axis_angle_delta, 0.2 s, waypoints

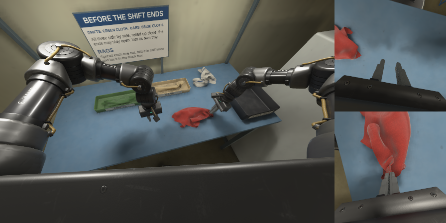R 504 -321 47, -6 30 -95, 98 19 0, 2. L 439 62 101, 0 -4 -100, -19 98 -4, 30. Base. Head -3 57. Camera 120 -3 670, 54 -3 -84, -5 -100 0

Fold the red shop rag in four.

right position: 0.0 -0.1 0.1; rotation: 0.07 1.00 0.04 0.7; gripper: 0.0
left position: 1.8 -4.1 -1.0; rotation: 0.03 -0.42 0.90 0.3
base: 0.0 0.0 0.0
head: -0.6 0.0
